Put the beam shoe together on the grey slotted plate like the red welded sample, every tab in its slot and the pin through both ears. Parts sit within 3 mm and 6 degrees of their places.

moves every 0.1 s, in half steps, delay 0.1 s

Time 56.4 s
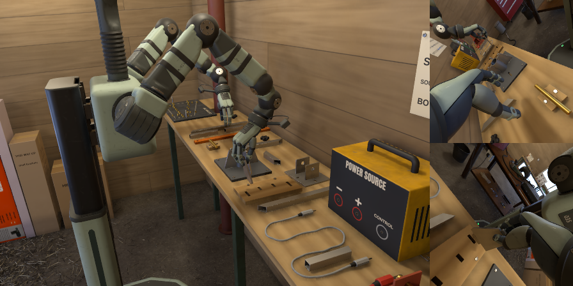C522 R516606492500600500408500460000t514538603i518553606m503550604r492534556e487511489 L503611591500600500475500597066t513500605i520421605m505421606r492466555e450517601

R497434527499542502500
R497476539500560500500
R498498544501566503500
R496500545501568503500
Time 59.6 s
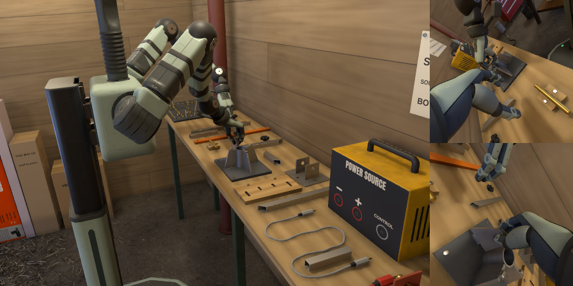C522 R511620554505600502586494550000t514538603i518553606m503550604r492534556e487519501 L503611591500600500475500597066t513500605i520421605m505421606r492466555e450517601

hold
hold
hold
R499496497
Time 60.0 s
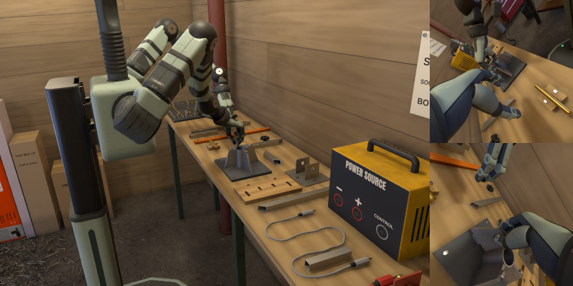C522 R511620554505600502586494550000t514538603i518553606m503550604r492534556e487518501 L503611591500600500475500597066t513500605i520421605m505421606r492466555e450517601

hold
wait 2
R499498496
R504502495
R506504494502498501500
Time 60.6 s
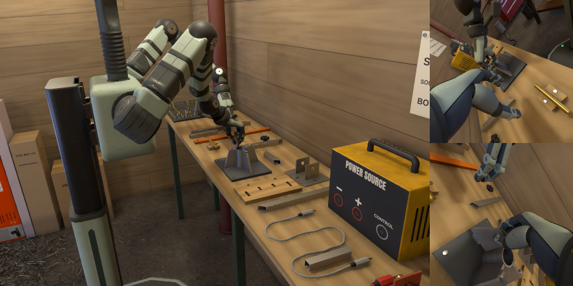C522 R512620554505600502586494550000t514538603i518553606m503550604r492534556e488519500 L503611591500600500475500597066t513500605i520421605m505421606r492466555e450517601

R507504492504496501500
R505506491
R504508495
R499506497503500499500
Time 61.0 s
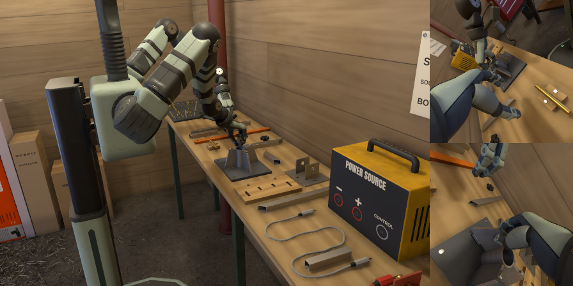C522 R514622553504600504585494552000t514538603i518553606m503550604r492534556e490520499 L503611591500600500475500597066t513500605i520421605m505421606r492466555e450517601

R497504497501498496500
R493504496503500492500e501510509
R489504494504500489500e502514513
R489504494504500487500e501516517
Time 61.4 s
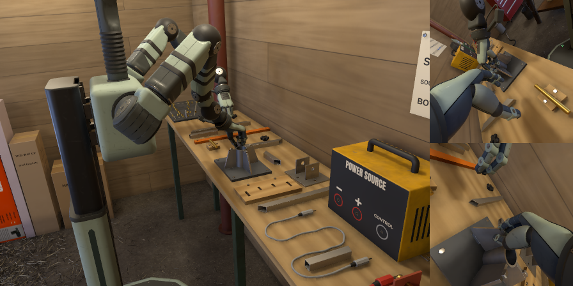C522 R513624553510599506585488552000t514538603i518553606m503550604r492534556e490522501 L503611591500600500475500597066t513500605i520421605m505421606r492466555e450517601

R489504494504500487500e500516519
R493504496503500491500e504518512
R495506496e512518502
R497504497e511514499
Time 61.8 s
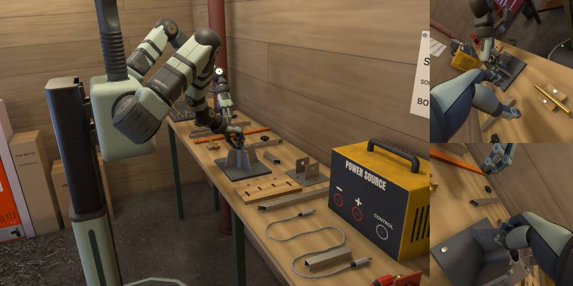C522 R512625553517598508584482552000t514539603i518553606m503550604r492534556e491525503 L502611591500600500475500597066t513500605i520421605m505421606r492466555e450517601

hold
hold
hold
Rt498501500i500495499m500496499
Rt499500500i500499500m500499500e515510492
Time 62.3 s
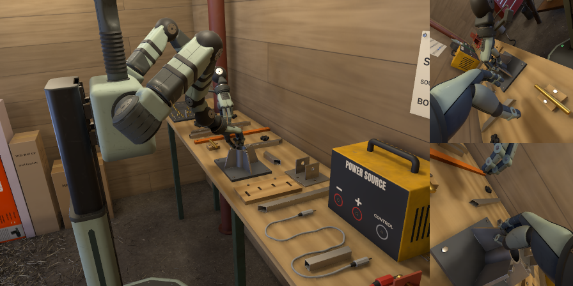C522 R512625553517598508584481552000t514539603i518553606m503550604r492534556e491525503 L503611591500600500475500597066t513500605i520421605m505421606r492466555e450517601

Rt500500499i500501500m500501500
R499500496t500501499e516512489
R499484497t500500499i500501500m500501500
R499466497t500499500i500501500m500501500
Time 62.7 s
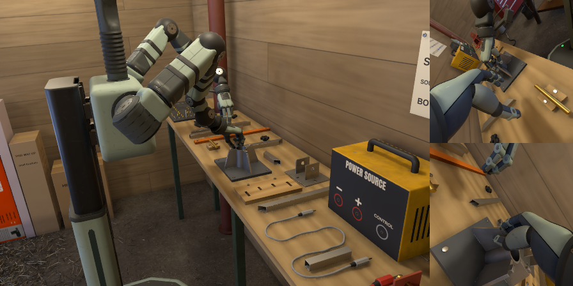C522 R511625552516598508584482552004t514537603i518555606m502552605r492534556e494526501 L503611591500600500475500597066t513500605i520421605m505421606r492466555e450517601

R504444495500496500500t500496500i499504500m500504500
R510434489498492499500t499486501i500507499m501508500e496452448
R528454480496480499500t499483501i501509499m501512500e513466429
R544480470494470500500t499482502i502510500m502513501
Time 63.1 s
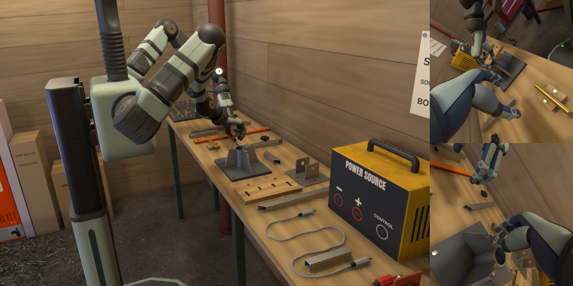C522 R513613551516598508581482556017t514529603i518560605m503557605r492534556e494518490 L502611591500600500475500597066t513500605i520421605m505421606r492466555e450517601

R554494465494466500500t499485501i501510500m502513501
R554500465494466500500t499486500i501511500m501512500
R551500467492464497500t500487500i500511500m501511500
R546498469492464497500t500488500i500511500m500511500
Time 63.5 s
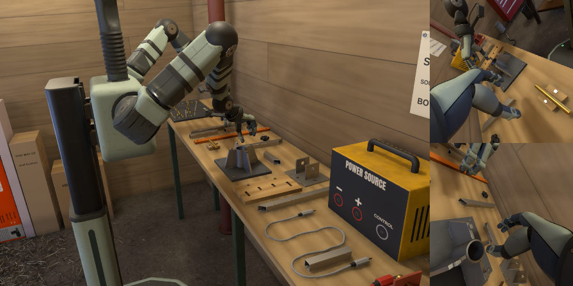C522 R525612544514599507564486575051t512510604i520573605m505573605r492534556e503520470 L503611591500600500475500597066t513500605i520421605m505421606r492466555e450517601

R549498468492466497500t500488500i500511500m500511500
R549500468493466496500t500490500i500507500m500510500
R549500466493464496500t500493500i500504500m500505500
R549500466493464496500m500501500
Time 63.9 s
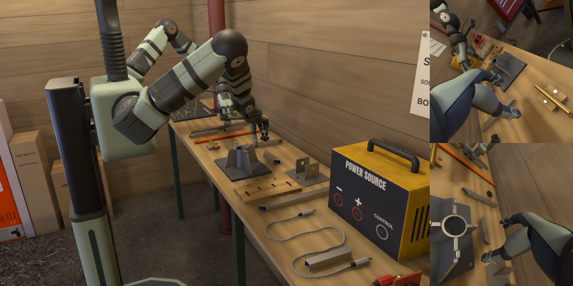C522 R536613538515599505541489590079t512495605i520586605m505587606r492534556e506525457 L503611591500600500475500597066t513500605i520421605m505421606r492466555e450517601

R549500468493466496500i500499500m500499500
R549500468493466496500m500498500
R551498468494466494500
R549498468496466494500
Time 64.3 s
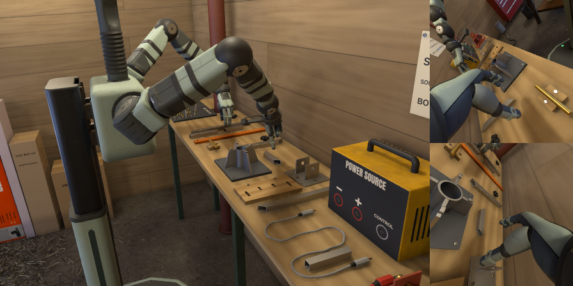C522 R548613531517598504515493599078t513493604i519582606m505586606r492534556e508528453 L503611591500600500475500597066t513500605i520421605m505421606r492466555e450517601

R549500468496464494500
R549500468496466494500
R546500469496466492500
R547502467496466492500
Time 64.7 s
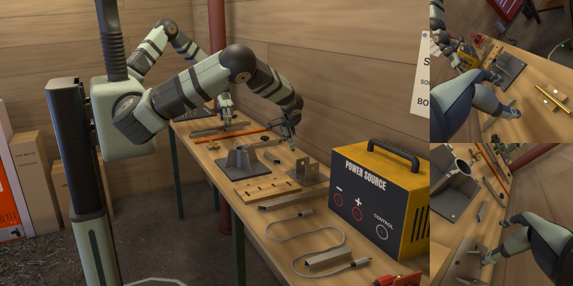C522 R560613524520598506488496599077t513493604i519581607m505585606r492534556e510533454 L503611591500600500475500597066t513500605i520421605m505421606r492466555e450517601

R546508469496468492500
R544518470496470492500
R528530480497478495500
R514538490499488497500
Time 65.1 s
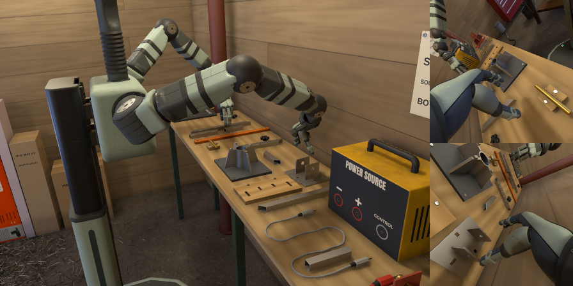C522 R570616518524597509465500594077t513493604i519581607m505585606r492534556e514541457 L503611591500600500475500597066t513500605i520421605m505421606r492466555e450517601

R504524495
R499506497
hold
hold
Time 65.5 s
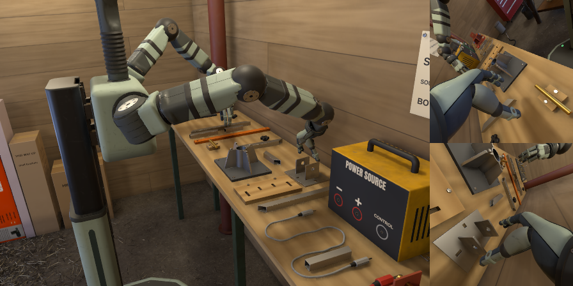C522 R572620517524597510461500592077t513493604i519581607m505585606r492534556e515544458 L503611591500600500475500597066t513500605i520421605m505421606r492466555e450517601

hold
hold
hold
hold
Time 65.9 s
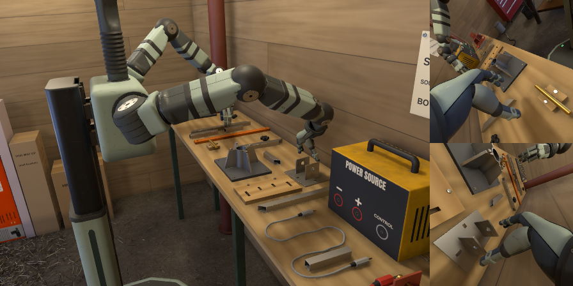C522 R572620517524597510462500592077t513493604i519581607m505585606r492534556e515544458 L503611591500600500475500597066t513500605i520421605m505421606r492466555e450517601

hold
hold
R496498501
hold
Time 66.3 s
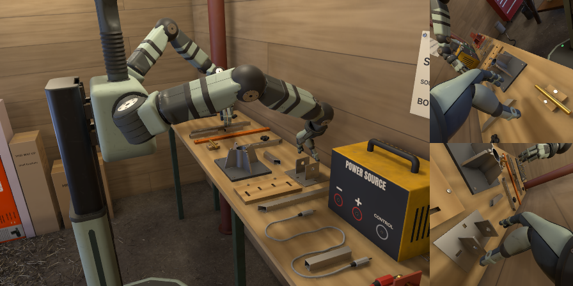C522 R572620517524597510462500592077t513493604i519581607m505585606r492534556e515544458 L503611591500600500475500597066t513500605i520421605m505421606r492466555e450517601

hold
hold
hold
hold
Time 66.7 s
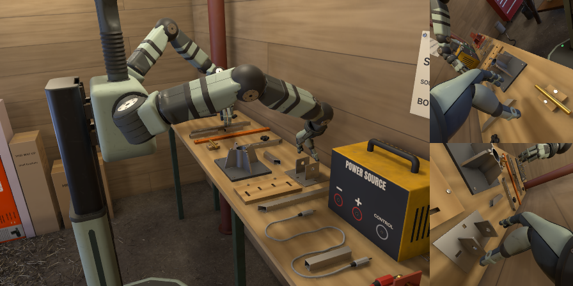C522 R571620517524597510462500592077t513493604i519581607m505585606r492534556e515544458 L503611591500600500475500597066t513500605i520421605m505421606r492466555e450517601

R497518501t500503500i501503499m500497500
R497536501t500505500i501501499m500496500
R497538501i500501499m500496500
R498532499t500503500i500502499m500496500
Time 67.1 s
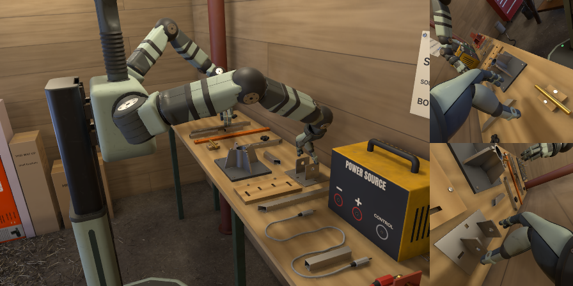C522 R571625517524597510462500592071t513497605i520580607m505582606r492534556e516547459 L503611591500600500475500597066t513500605i520421605m505421606r492466555e450517601

R496518499i500503498
R496504499i500504498
Rt500506501i500505499m500498500r500500499
Rt500517500i500499500m500493499r500500498
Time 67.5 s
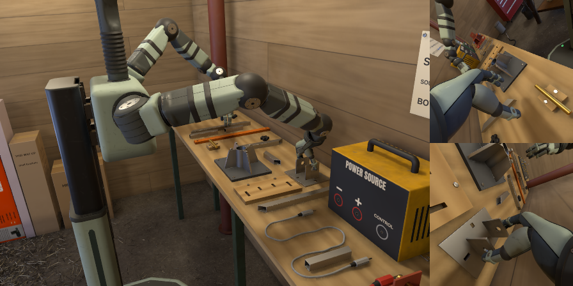C522 R571629517524597510462500592067t513499605i519580607m505579606r492534556e516549460 L503611591500600500475500597066t513500605i520421605m505421606r492466555e450517601

Rt501527498i500492501m500488499r500500497
Rt501526497i500489502m500488499
Rt500490499i501502498m501505500r500500502
Rt500487499i501503497
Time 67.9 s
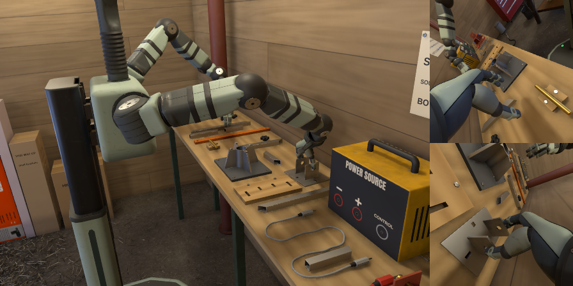C522 R572629517524597510462500592055t513509605i520578607m505575605r492534553e516549460 L503611591500600500475500597066t513500605i520421605m505421606r492466555e450517601

Rt500486498m500506500
Rt500494499i500502499m500502500
Rt500501500i499500500
Rt500506501i500494501m500496500
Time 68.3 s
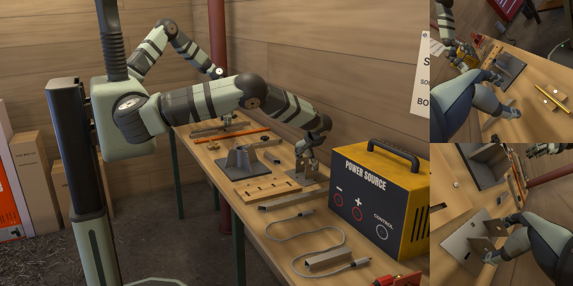C522 R571629517524597510462500592071t513496604i520580605m505580605r492534556e516549460 L503611591500600500475500597066t513500605i520421605m505421606r492466555e450517601

R498500499t500507500i500493500m500495500
Rt500506500i500494500m500495500
R496500499t500505500i500495500m500495500
Rt500505500i500501500m500495500
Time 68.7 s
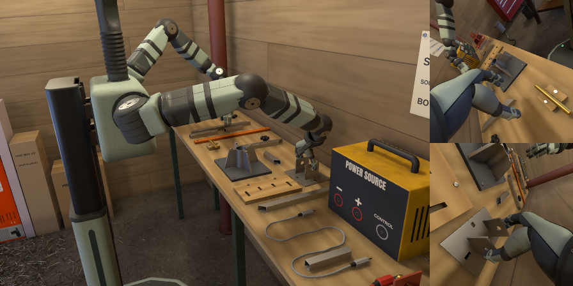C522 R571629517524597510462500592058t513504604i520574605m505575605r492534556e517549460 L503611591500600500475500597066t513500605i520421605m505421606r492466555e450517601

Rt500505500i500501500m500495500
Ri500497500m500498500
Rt501515499i499490500m500492499r500500498
Rt502526496i499485499m500486497
Rt502529495i499484499m500485497r500500497
Rt502530494i499484498m499483497
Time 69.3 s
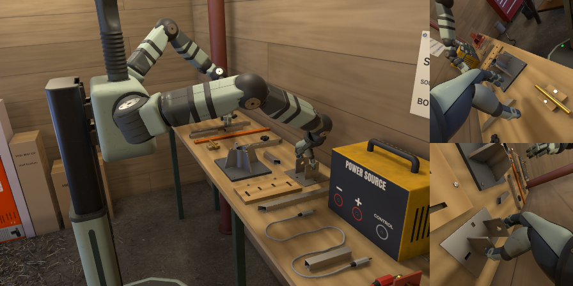C522 R571629517524597510462500592052t513508604i519572605m506573605r492534554e517549460 L503611591500600500475500597066t513500605i520421605m505421606r492466555e450517601

Rr500500498
R498490499r500500498
R498474499i500485499r500500498
R497452501
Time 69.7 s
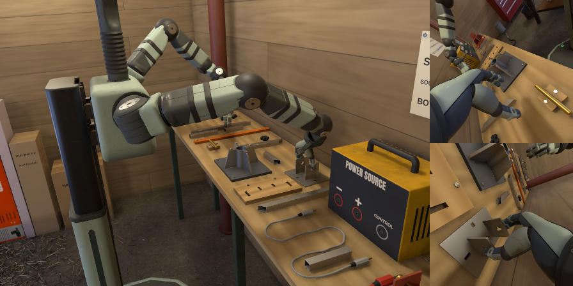C522 R571628517524597509462501592052t514507605i519571605m505572605r492534551e516548459 L503611591500600500475500597066t513500605i520421605m505421606r492466555e450517601

R496428501t501531494m500485497r500500498
R494412500
R489410501
R478420508t500531493r500501498
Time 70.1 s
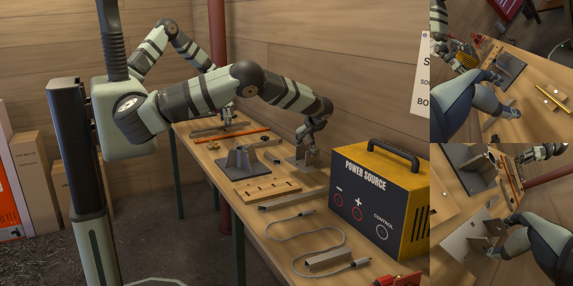C522 R571612517524596510462500592052t514507605i520571605m506572605r492534549e513538457 L503611591500600500475500597066t513500605i520421605m505421606r492466555e450517601

R458434518500502500500e481456487
R438452528
R423472533500502500500
R418488536r500501499
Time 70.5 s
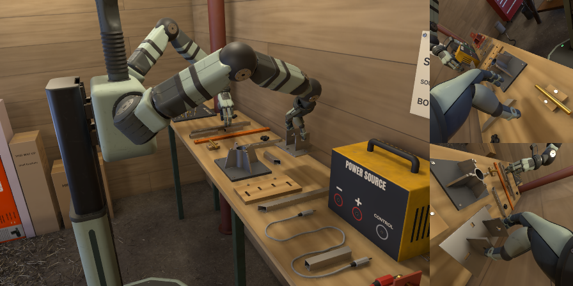C522 R559602523524597509463500593052t513507605i520571605m506572605r492535548e508527454 L503611591500600500475500597066t513500605i520421605m505421606r492466555e450517601

R418494538502502501500
R418496536
R418494536499502502500
R416494537
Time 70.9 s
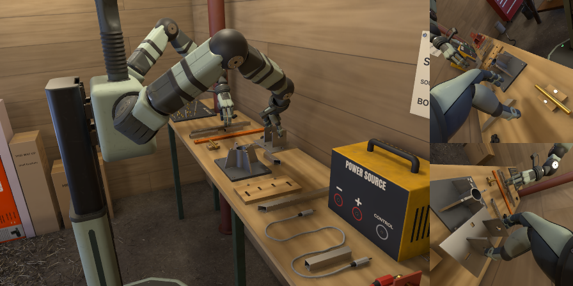C522 R543602530524597509464500593052t513507605i520571605m506572605r492536547e504522454 L503611591500600500475500597066t513500605i520421605m505421606r492466555e450517601

R416494537500502500500
R416494535500504500500
R419496534
R431502530
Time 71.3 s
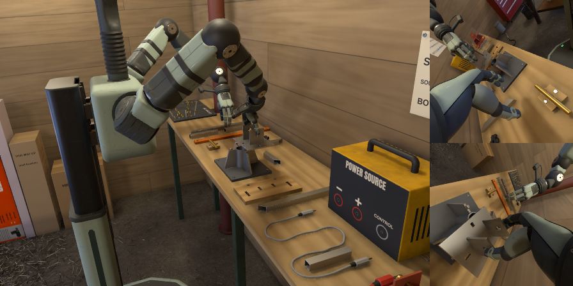C522 R523602539524597508467500594052t513507605i520571605m506572605r492536547e499516458 L503611591500600500475500597066t513500605i520421605m505421606r492466555e450517601

R448512523502502501500
R468512513
R486504504
hold
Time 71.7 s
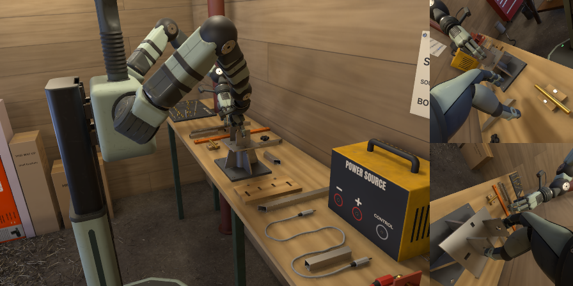C522 R516605543524597509468500595052t513507605i520571605m506572605r492536547e499515462 L503611591500600500475500597066t513500605i520421605m505421606r492466555e450517601

hold
hold
hold
hold
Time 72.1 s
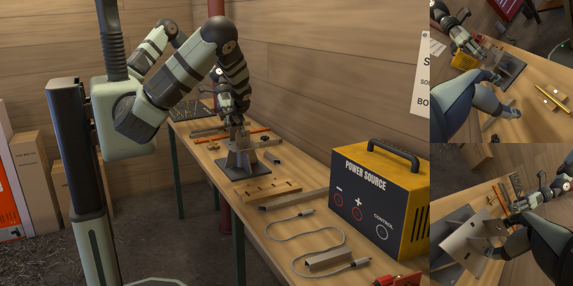C522 R516605543524597509467500595052t513507605i520571605m506572605r492536547e499515462 L503611591500600500475500597066t513500605i520421605m505421606r492466555e450517601

R499500497499502497500
R499504497497502495500
R499506497497502495500
R498504499e509510503
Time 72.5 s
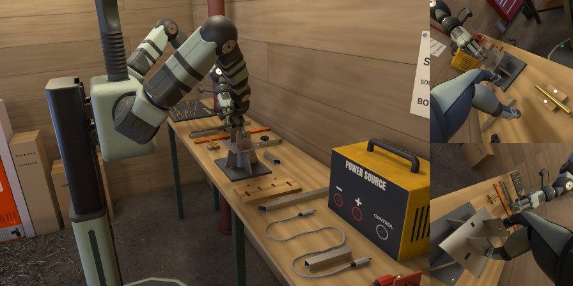C522 R516607543527596507469502595052t513507605i520571605m506572605r492536547e499515463 L503611591500600500475500597066t513500605i520421605m505421606r492466555e450517601

R496504499e510512501
R497506497
R497508497
R496506499
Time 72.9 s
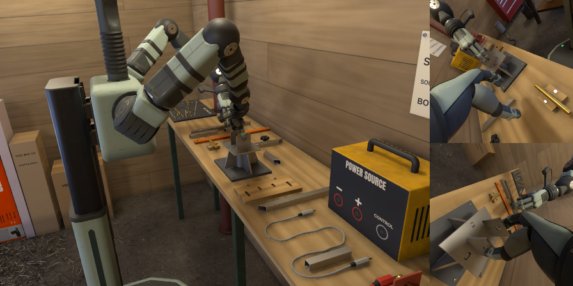C522 R516609543527596507469502595052t513507605i520571605m506572605r492536547e501517463 L503611591500600500475500597066t513500605i520421605m505421606r492466555e450517601

R496502499
R497502497
hold
R499502497
hold
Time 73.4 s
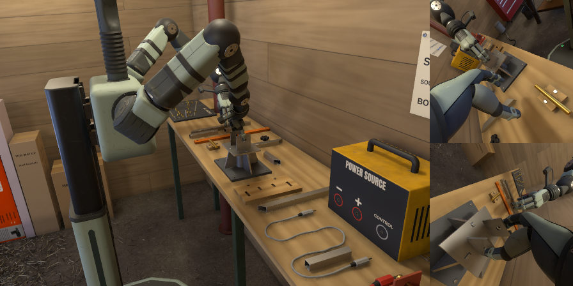C522 R516609543527596507469501595051t513507605i520571605m506572605r492536547e501517463 L503611591500600500475500597066t513500605i520421605m505421606r492466555e450517601

R499504497t501519498i500492500m499491499 L496500499500496500500t500499500i499502500m500502500
Rt500503500i500499500m500498500 L493502502501488498500t500496500i499506500m500506500
R499502497t500499500i500501500m500501500 L491504503501478496500t500493500i500509500m500509500
L487506506501470496500t500491500i500511500m500511500
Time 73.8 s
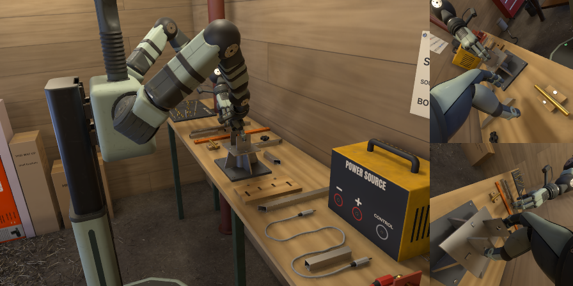C522 R516610543527596507469502595054t512506605i519572605m506573605r492536547e501517463 L502612591501600500466500594057t513496605i520427605m505427606r492466555e448516601

R499494497t500499500i500501500m500501500 L485506506501466496500t500491500i500511500m500511500
R497478497i500501500 L484508505503464497500t500491500i500510500
R501456496499500502500t500497500i500504500m500504500 L484508505503464497500t500491500i500505500m500505500
R515438492499500504500t500492499i500508500m500507500r500499503 L484508505503464497500t500501500i500501500
